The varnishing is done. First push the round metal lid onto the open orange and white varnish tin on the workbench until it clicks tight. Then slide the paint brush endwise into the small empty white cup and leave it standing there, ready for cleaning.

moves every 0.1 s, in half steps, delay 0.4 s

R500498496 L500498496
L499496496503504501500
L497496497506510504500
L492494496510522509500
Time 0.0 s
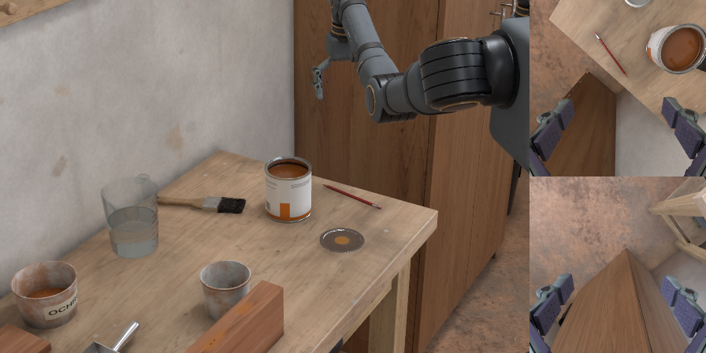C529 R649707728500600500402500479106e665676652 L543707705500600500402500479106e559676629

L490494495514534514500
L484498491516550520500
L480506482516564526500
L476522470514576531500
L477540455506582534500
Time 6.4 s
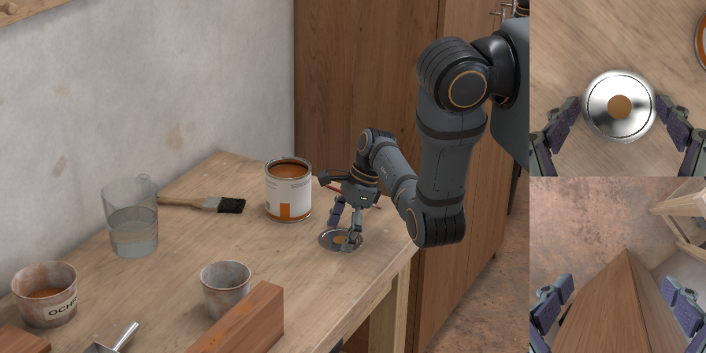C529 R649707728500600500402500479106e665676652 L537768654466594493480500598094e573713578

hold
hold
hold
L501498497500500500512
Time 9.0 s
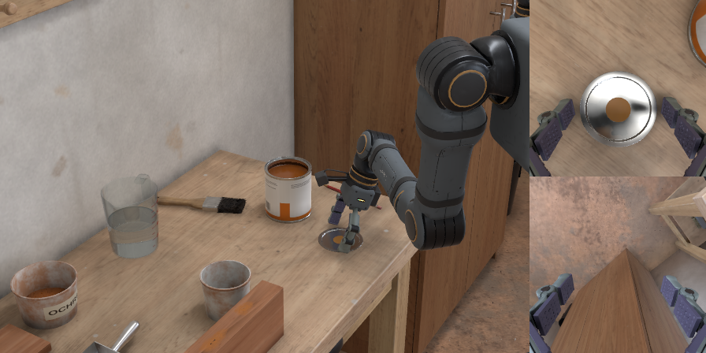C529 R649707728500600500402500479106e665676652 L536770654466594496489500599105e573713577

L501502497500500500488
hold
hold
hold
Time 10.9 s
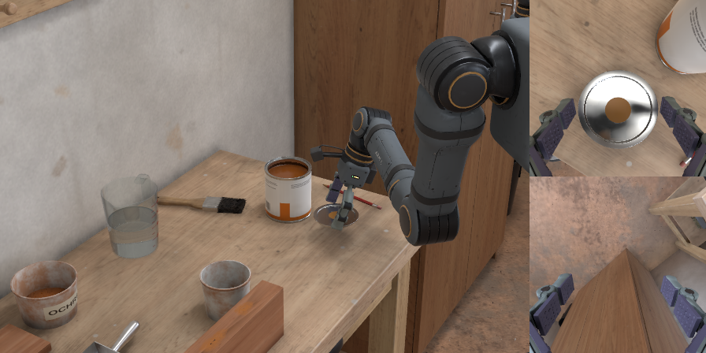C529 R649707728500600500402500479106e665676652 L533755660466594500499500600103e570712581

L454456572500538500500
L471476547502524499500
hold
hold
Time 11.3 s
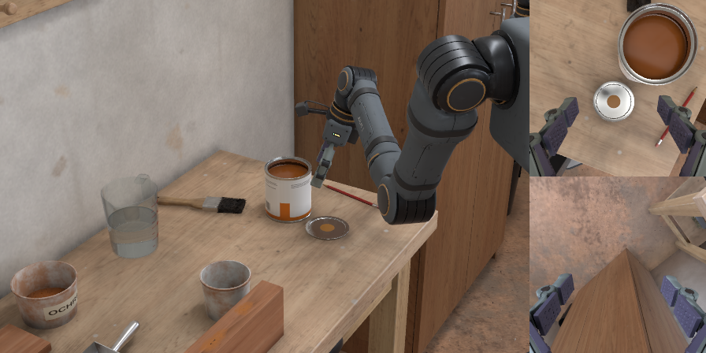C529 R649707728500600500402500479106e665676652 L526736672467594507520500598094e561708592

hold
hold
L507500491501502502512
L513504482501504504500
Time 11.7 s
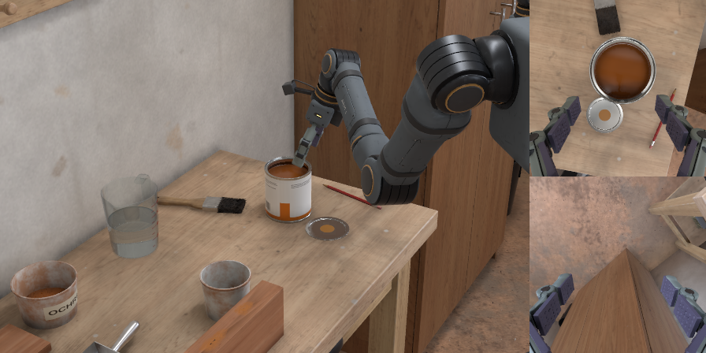C529 R649707728500600500402500479106e665676652 L520731681468594512536500593093e555703599

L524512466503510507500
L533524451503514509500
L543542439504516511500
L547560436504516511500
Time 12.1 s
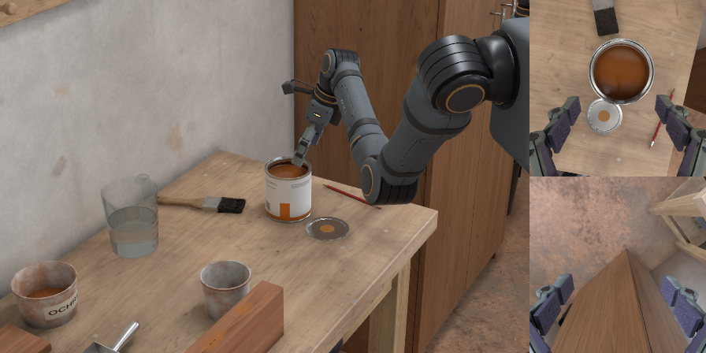C529 R649707728500600500402500479106e665676652 L520731681468594513536500593093e555703599

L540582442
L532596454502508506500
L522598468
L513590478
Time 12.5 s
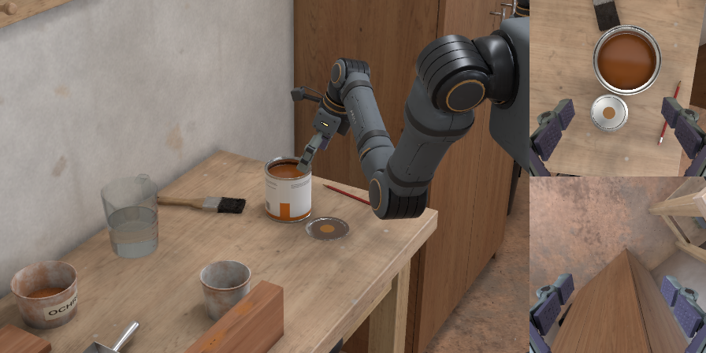C529 R649707728500600500402500479106e665676652 L524734676465592516542500591105e559708591

L508570486
L505550492
hold
L503512497
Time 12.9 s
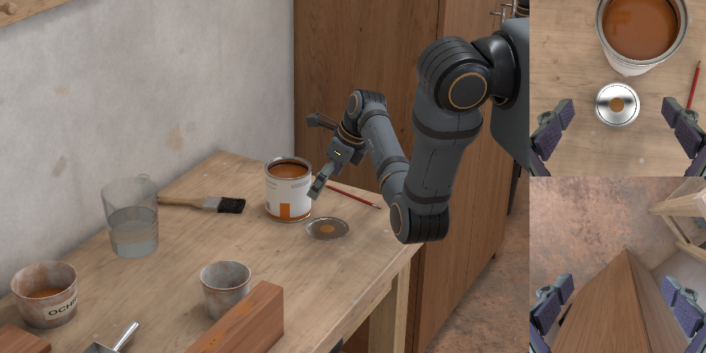C529 R649707728500600500402500479106e665676652 L529747668463591519547500589105e567712579

hold
hold
hold
L499504498
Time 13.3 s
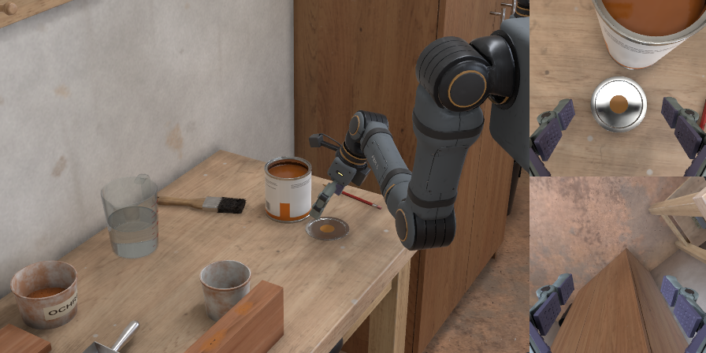C529 R649707728500600500402500479106e665676652 L530757667463591519547500588105e569713576

L499512498
L499526498
L500538500
L500548500
L500552500502500499500
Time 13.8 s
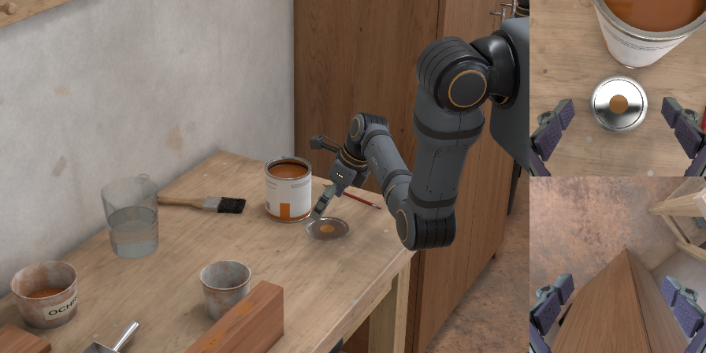C529 R649707728500600500402500479106e665676652 L530757667463591519547500588105e569713576

L499550498
L499542498
L499532498
L501522497
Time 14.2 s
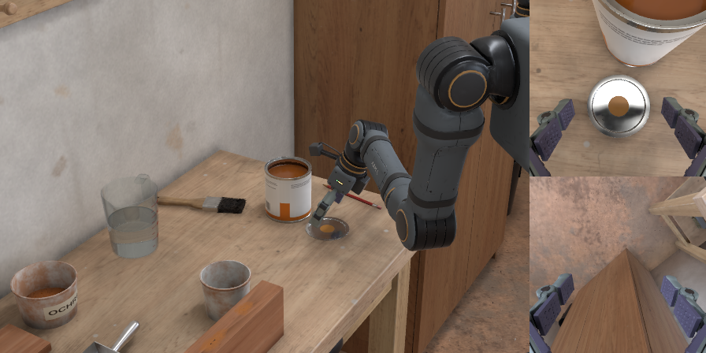C529 R649707728500600500402500479106e665676652 L530762667463591519547501588105e569713576

L501514497
hold
L501504497
hold
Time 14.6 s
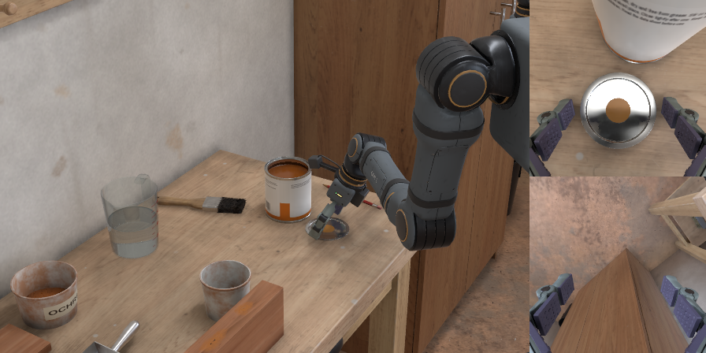C529 R649707728500600500402500479106e665676652 L530770667463591520547500588105e569713576

hold
hold
L501504497500498500490
L501504497500498500490
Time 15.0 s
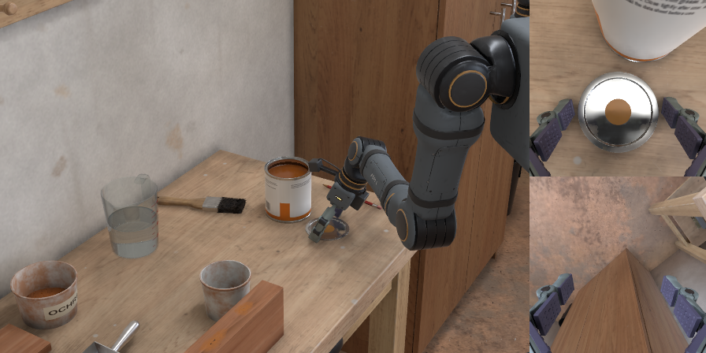C529 R649707728500600500402500479106e665676652 L530771667463591520547500588106e569713576

L501504497500500500490
hold
L499506498500500500490
hold
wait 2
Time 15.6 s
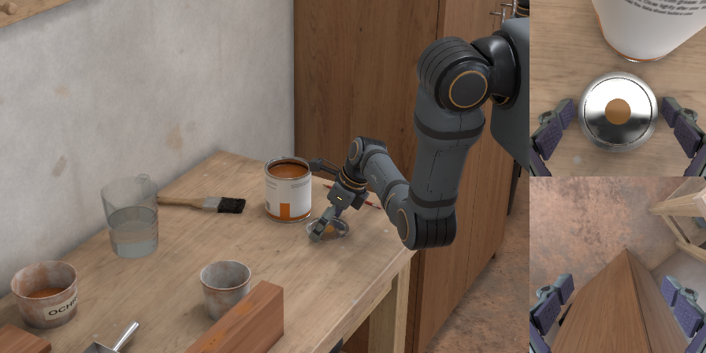C529 R649707728500600500402500479106e665676652 L530771667462590520547500589103e569713577

L499504498
L500500496
L502490495
L504474492
L507450491
L510424488
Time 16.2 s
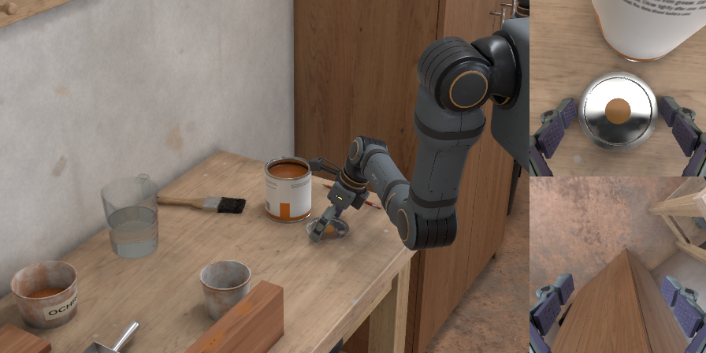C529 R649707728500600500402500479106e665675652 L530771667462590520547500588102e569713577

L512406485
L512392487
L506386493
L497384503
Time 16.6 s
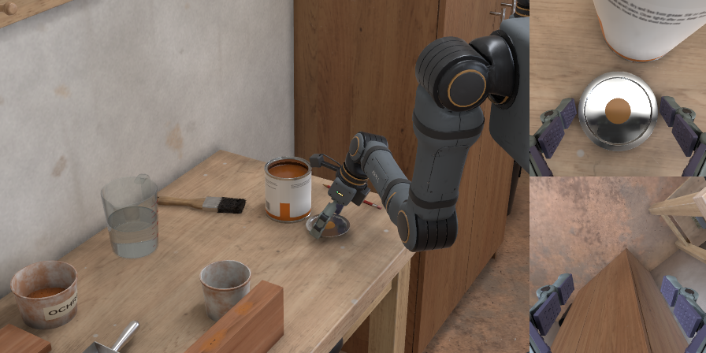C529 R649707728500600500402500479106e665676652 L531767667462590520547500588102e569713575

L486388514
L476396526
L464410541
L454428555
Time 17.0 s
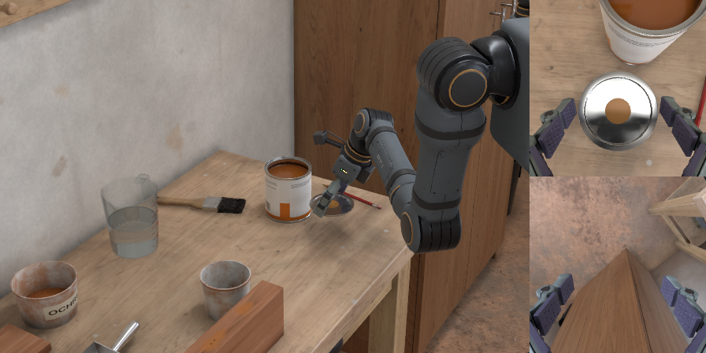C529 R649707728500600500402500479106e665676652 L532751665462590520547500588102e571713575

L451448563
L449466564
L456478555502500499500
L467486542
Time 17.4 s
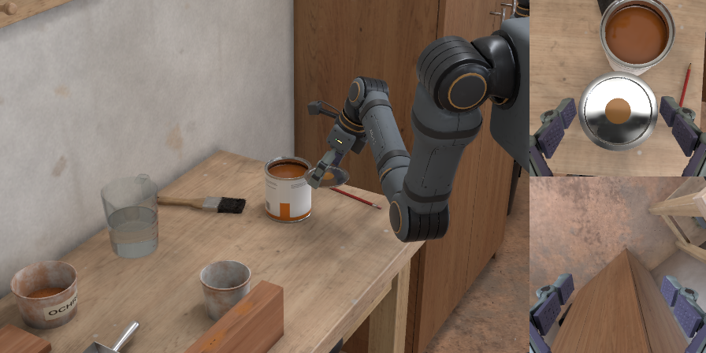C529 R649707728500600500402500479106e665676652 L528736670462591520547500589102e566712581

L478492527
hold
hold
hold
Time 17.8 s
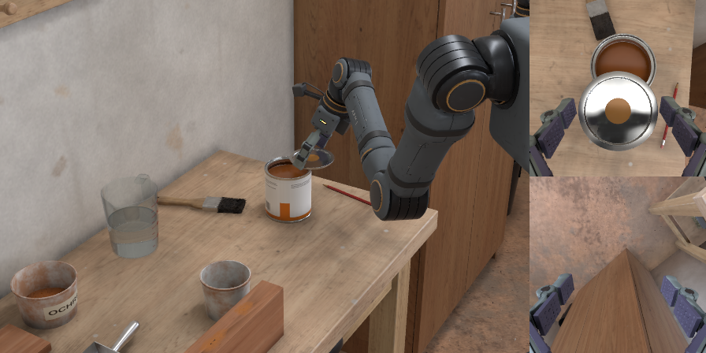C529 R649707728500600500402500479106e665676652 L521731679463591519546500589102e559707592

hold
L494500502
L487504505
L474510512
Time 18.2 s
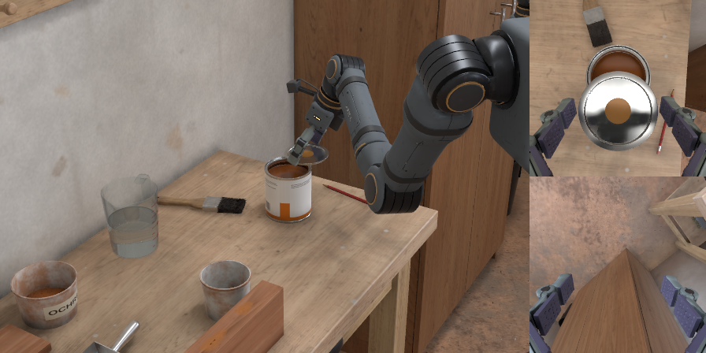C529 R649707728500600500402500479106e665676652 L519731682463591520546500589102e557706595

L466516517
L459526522
L457532522
L462536518
L471536515
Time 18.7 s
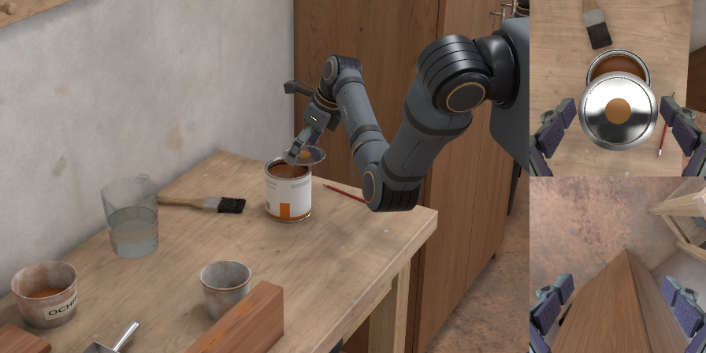C529 R649707728500600500402500479106e665676652 L517732683463591520546500589102e555705596

L484532508
L493526503
L497516499
L501510497
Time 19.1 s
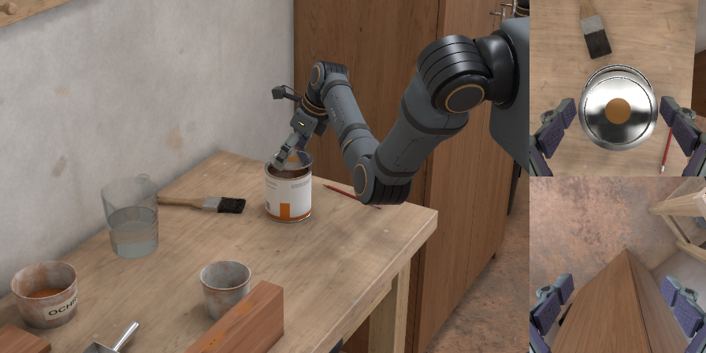C529 R649707728500600500402500479106e665676652 L510737687463591520546500589102e552703598

L501504497
hold
hold
L501502497500500500510
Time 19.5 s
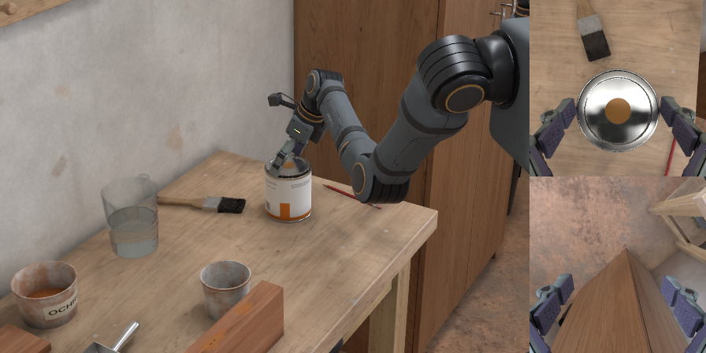C529 R649707728500600500402500479106e665676652 L509741688463591520546500589102e551702598

hold
L501498497
L501486497
L503470497
L504460494
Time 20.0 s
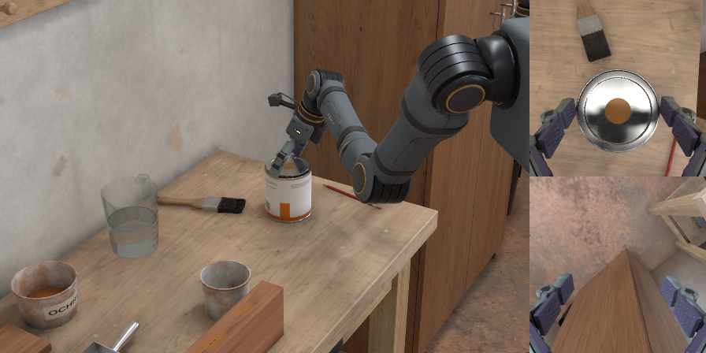C529 R649707728500600500402500479106e665676652 L509741688462590520547500589103e551702598

L507458495500500500460
L507468495500500500460
L507478495500500500460
L505488496500500500460
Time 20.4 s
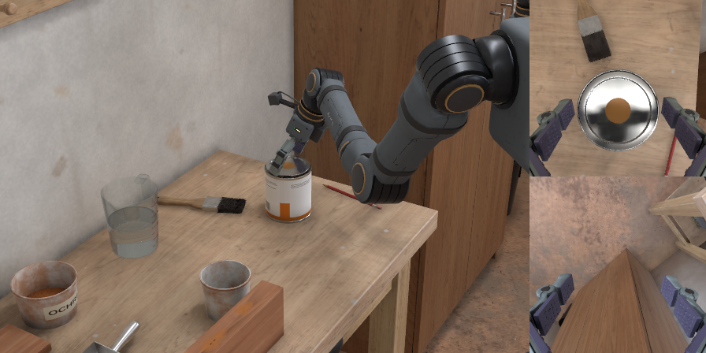C529 R649707728500600500402500479106e665676652 L509739688463591520547500589106e551702598

L503498497500500500460
L503508497500500500460
L501514497500500500460
L501520497500500500460
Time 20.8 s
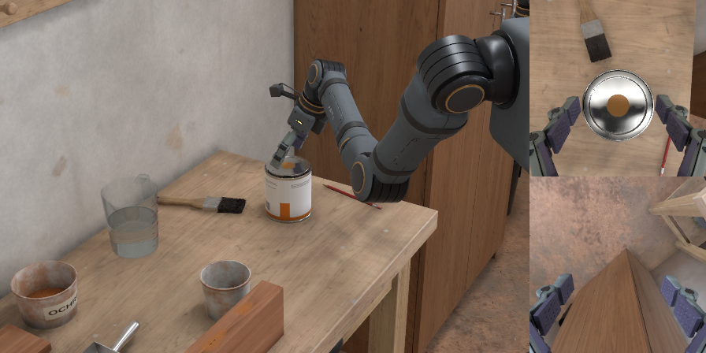C529 R649707728500600500402500479106e665676652 L510735687462591520547500588087e551702599

L499522498500500500463
L499526498
L499530498
L497532499
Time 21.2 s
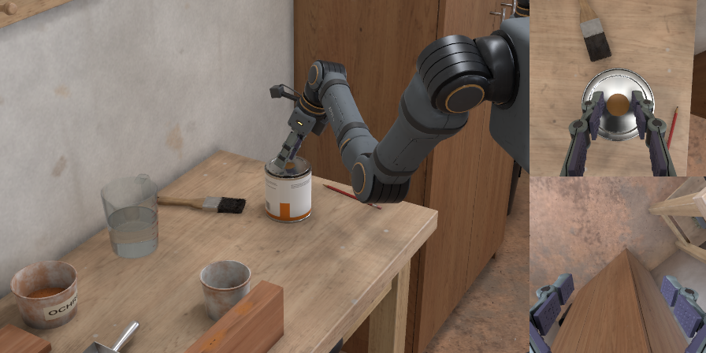C529 R649707728500600500402500479106e665676652 L510736687463591520547500588029e551702599

L497534499
L497536499
hold
hold
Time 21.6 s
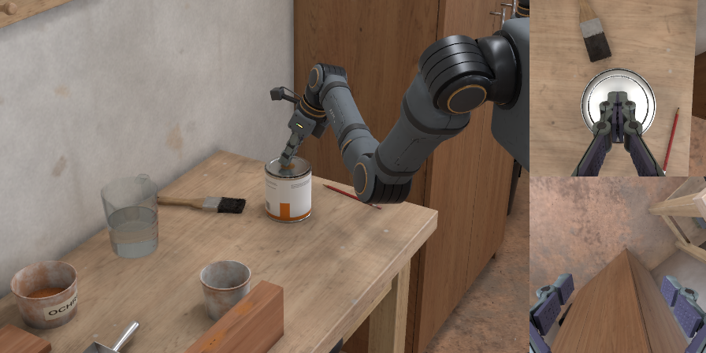C529 R649707727500600500402500479106e665676652 L510737687462590521547499588000e551702598

L497530499
L499518498
L501504497
L501490497
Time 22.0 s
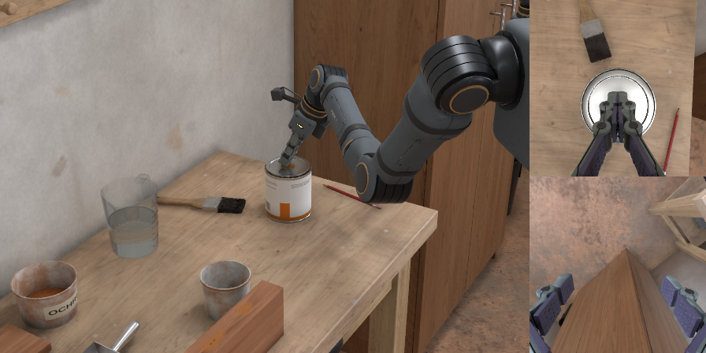C529 R650707727500600500402500479106e665675652 L510737687461590521547499588000e551702599

L503476497497500499540
L503464497500500500540
L506456493500500500540
L513460489500500500540
L515472488500500500540
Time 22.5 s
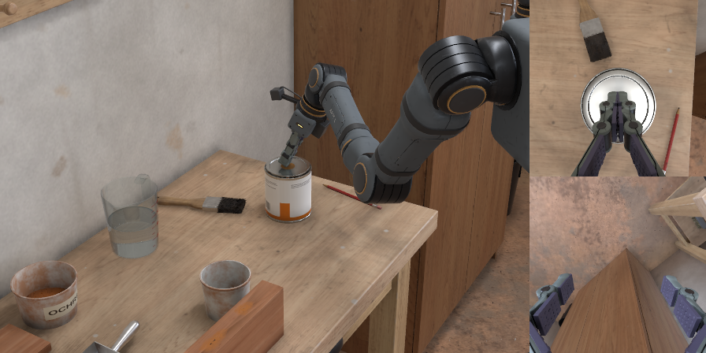C529 R649707728500600500402500479106e665675652 L510737687462590520547500588000e551702599

hold
hold
hold
hold
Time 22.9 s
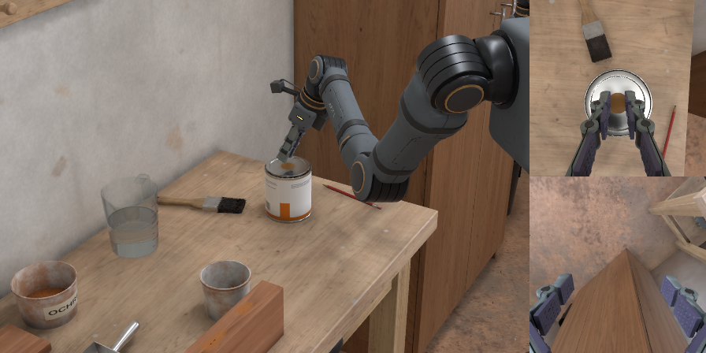C529 R649707728500600500402500479106e665676652 L510732687462591520547500588025e551702599

hold
hold
hold
L491494505
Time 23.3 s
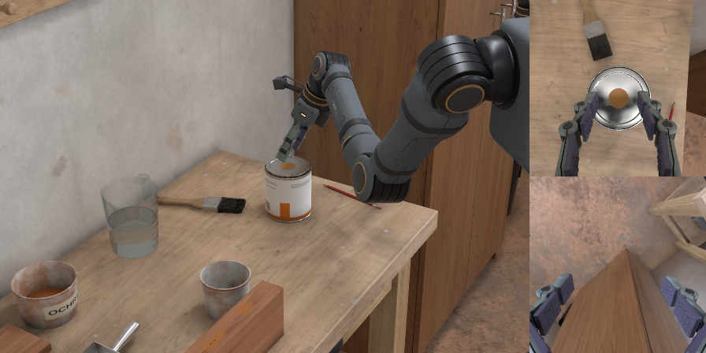C529 R649707728500600500402500479106e665676652 L511730686462591519547500588052e551702599

L477488513501502502500
L451478524500504506500
L428468535501506508500
L399454544500506511500
L378442550502506510500
L361430545502506510500
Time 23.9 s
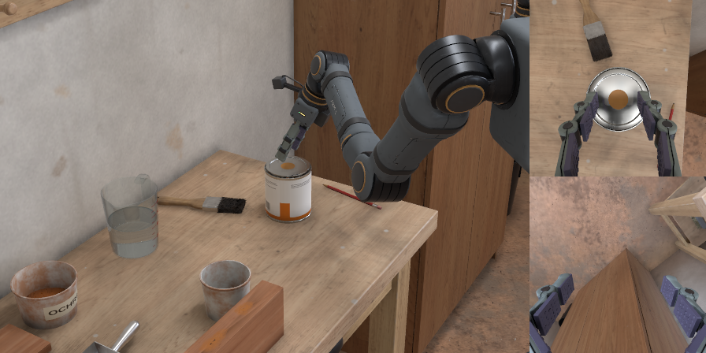C529 R649707728500600500402500479106e665676652 L510730687462591520547500588052e551702600

L355424539503506509500
L352418527
L354414514505502507500
L357412500506500504500
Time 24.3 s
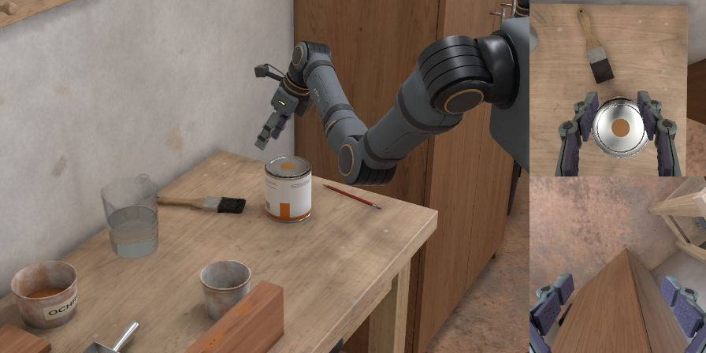C529 R649707728500600500402500479106e665676652 L498725693459589520549503587052e544695606

L362412490508498504500
L376420482507498502500
L394430478507498502500
L421446478506498500500
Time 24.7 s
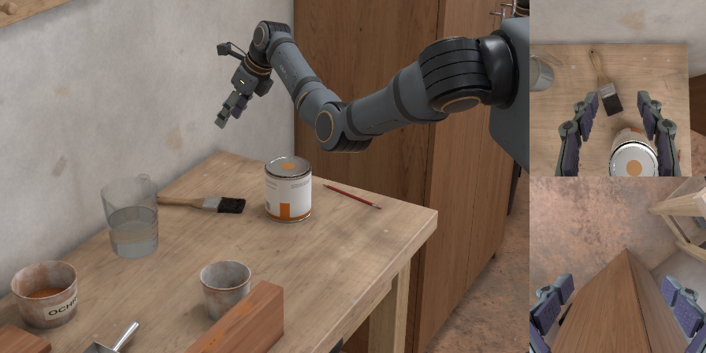C529 R649707728500600500402500479106e665676652 L475714699456587522551504586052e534681614

L446460480
L472474487
hold
L498492494
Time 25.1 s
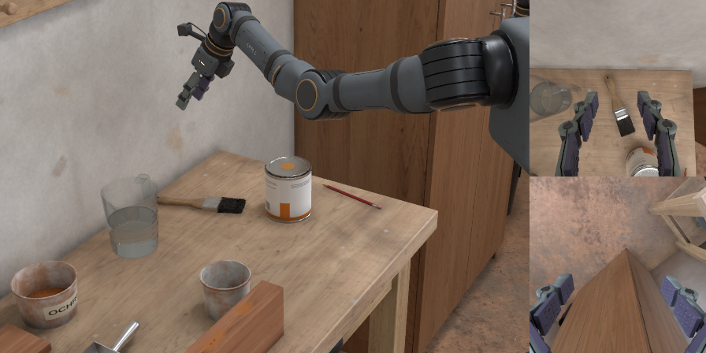C529 R649707728500600500402500479106e665676652 L455702698456586524551502586052e526666617

hold
hold
hold
hold
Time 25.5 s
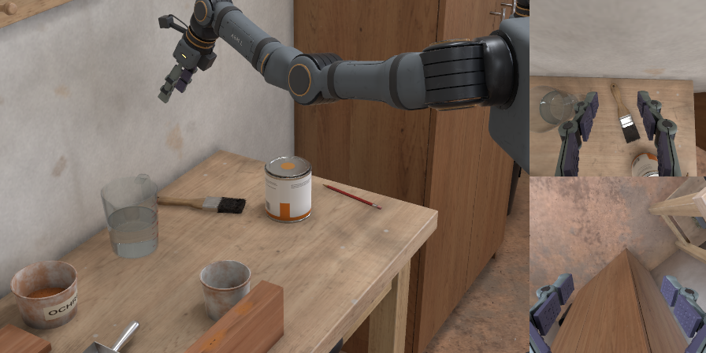C529 R649707728500600500402500479106e665676652 L448698696456586526550500587052e523660617

hold
L507496495
L509496495
hold
L508496493
L506496493
hold
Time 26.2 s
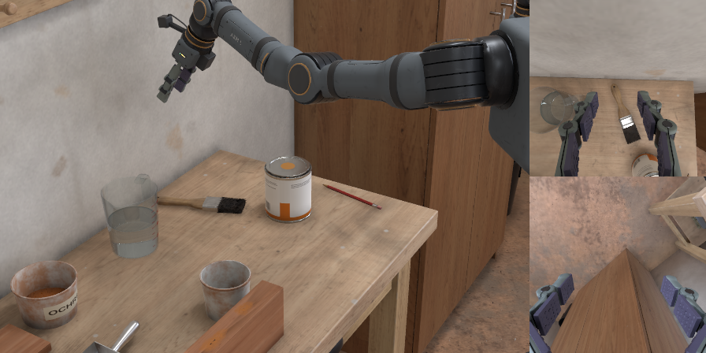C529 R649707728500600500402500479106e665676652 L448697696455586526550500587052e523660617

hold
hold
R503502497 L505500496
R503508497e499504503 L505508496e502504506
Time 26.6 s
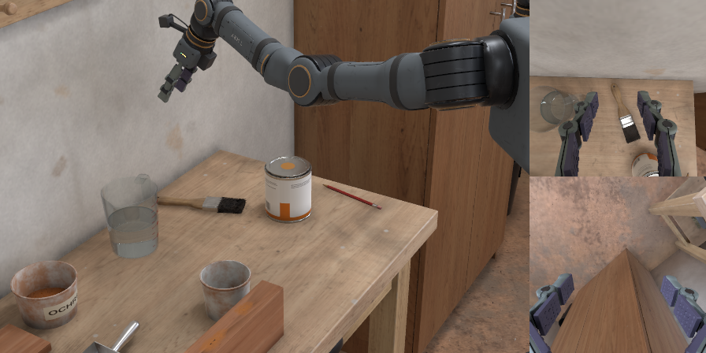C529 R649707728500600500402500479106e665676652 L448697695455586526550500587052e523661617

R503520497e500516504 L505520496e502516506
R503534497e500530504 L505532496e502530506
R503546497e500542504 L505544496e502542506
R504558499e499550503 L503556497e502550506
R504570499e501558502 L505568496e503556503
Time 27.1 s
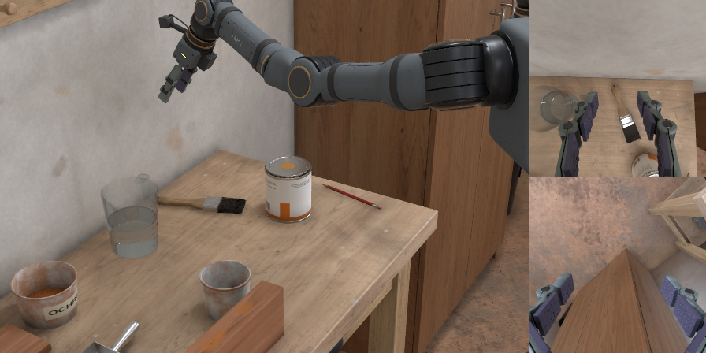C529 R649708728500600500402500479106e665676652 L448698695455586526550500587052e523661616

R503568497e499558503 L505566496e503556503
R503566497e498556501 L505564496e503556503
R501558497e499554503 L505556496e502552506
R501558497e499554503 L505556496e502552506
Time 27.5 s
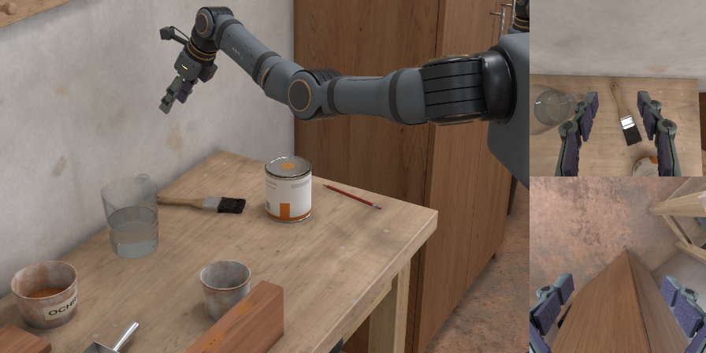C529 R649715728500600500402500479106e665682652 L448705695456586526550500587052e523668616

R501558497e499554503 L503556497e502552506
R503560497e499556503 L503558497e502554506
R503562497e499556503 L503560497e502554506
R503560497e499554503 L505556496e501554504
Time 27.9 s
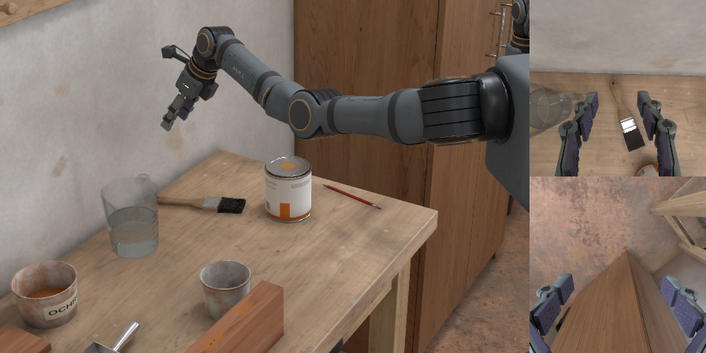C529 R649725728500600500402500479106e665692652 L448716695456586526550500587052e523677616

R503556497e500552504 L505554496e501552504
R503556497e500552504 L505554496e501552504
R503554497e500552504 L505554496e502552506
R504556499e500552504 L503554497e502552506
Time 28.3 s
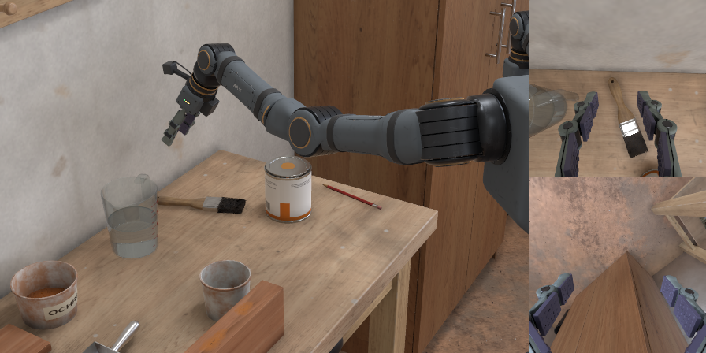C529 R649735728500600500402500479106e665701652 L448725695455586526550500587052e523686616

R504556499e500554504 L503554497e502554506
R504560499e500556504 L503558497e501556504
R501562497e499558503 L505560496e501558504
R501560497e499556503 L505560496e501556504
